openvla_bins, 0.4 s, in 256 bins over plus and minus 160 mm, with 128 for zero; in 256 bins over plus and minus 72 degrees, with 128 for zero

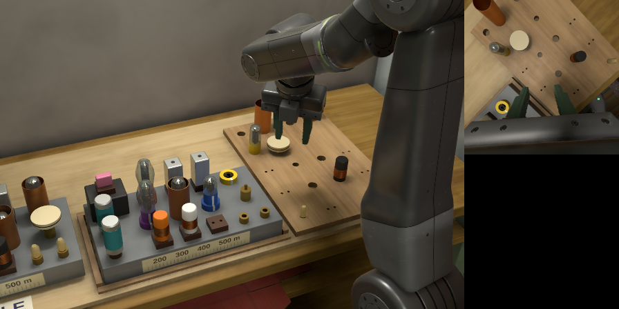R 117 -39 1111, 6 66 75, 95 19 -24, 42. Base. Camera 1575, 1 -81 -59

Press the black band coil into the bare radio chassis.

188 140 154 135 150 140 98 128 128 128
